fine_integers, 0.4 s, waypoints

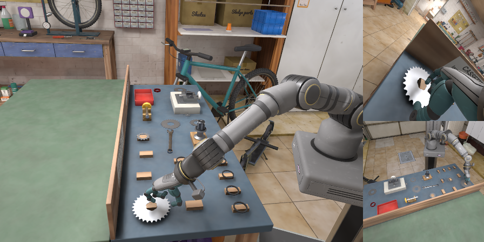R 562 386 831, 0 0 -100, 99 11 0, 29, tips 13 11 91, 13 68 91, 5 37 62. Base. Camera 401 853 1377, 22 -85 -48, -96 -29 6
56191,38598,83100,20952,23404,30,2891,1311,1078,9051,1333,6796,9142,540,3662,6234,0,0,0

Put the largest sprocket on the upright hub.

56243,38447,81085,20149,24083,18,2877,1294,1108,9031,1335,6811,9146,541,3663,6245,0,0,0
